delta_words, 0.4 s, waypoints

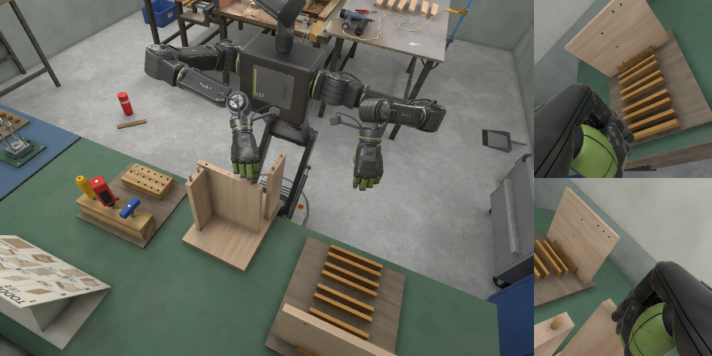R 0 681 554, 13 93 -34, 10 -36 -93, 0, tips 21 44 81, 18 46 124, 6 44 74, -10 40 67, -22 39 60. L 307 688 553, 10 100 -2, 17 0 99, 0, tips 21 -44 81, 18 -47 124, 6 -43 74, -9 -40 66, -22 -39 60. Base. Camera 1778, 4 77 64, 100 -6 0

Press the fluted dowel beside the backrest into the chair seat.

R left 5 up 42 near 3 tipaway 1 tipleft 1t501501500i499503501m500500500r500500500l500499501 L left 1 down 1 near 2 tipaway 0t500500500i500500500m501500500r500500500l500500500 B500500500
